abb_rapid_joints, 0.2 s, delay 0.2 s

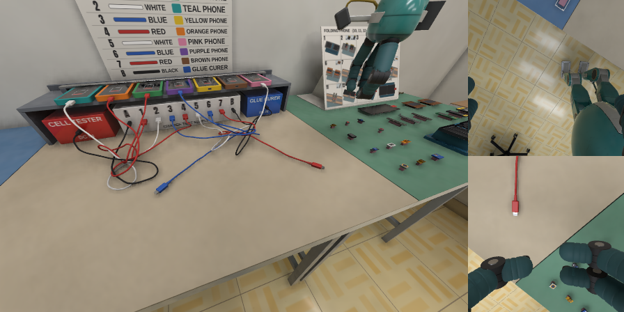R joints 29 133 -53 134 109 -47 85, 212 -460 154, 0 0 -100, 37 -93 0, 22, tips 0 -20 130, 12 19 131, -12 19 131. L joints -4 145 30 86 -36 100 -70, 345 331 491, 0 0 -100, 0 -100 0, 126, tips 0 75 145, 12 -74 147, -12 -74 147. Torso joints 488. Base. Head -46 39. Camera 167 -62 257, 54 -56 -63, -72 -70 0
T_ROB_R: MoveAbsJ [29.1,133.2,-53.5,134.2,109.5,-47.1,84.9], vmax, fine, tool0;
T_ROB_R: g_MoveTo 21.9;
T_ROB_R: Set_thumb [0.0,-19.9,129.7];
T_ROB_R: Set_index [11.5,19.0,130.6];
T_ROB_R: Set_middle [-11.5,19.1,130.6];
T_ROB_L: MoveAbsJ [-4.0,145.4,29.6,85.7,-35.7,100.4,-69.5], vmax, fine, tool0;
T_ROB_L: g_MoveTo 126.1;
T_ROB_L: Set_thumb [0.0,75.1,145.4];
T_ROB_L: Set_index [11.5,-74.1,146.5];
T_ROB_L: Set_middle [-11.5,-74.1,146.5];
Set_torso [488.0];
Set_base [0.0,0.0,0.0];
Set_head [-45.9,39.1];

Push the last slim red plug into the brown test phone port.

T_ROB_R: MoveAbsJ [29.1,133.2,-53.8,134.1,109.6,-47.0,84.6], vmax, fine, tool0;
T_ROB_R: g_MoveTo 22.4;
T_ROB_R: Set_thumb [0.0,-19.8,129.7];
T_ROB_R: Set_index [11.5,19.5,130.9];
T_ROB_R: Set_middle [-11.5,19.2,130.6];
T_ROB_L: MoveAbsJ [-3.8,145.4,29.6,85.9,-35.6,100.4,-69.3], vmax, fine, tool0;
Set_base [37.7,57.1,-4.7];
Set_head [-45.7,39.1];
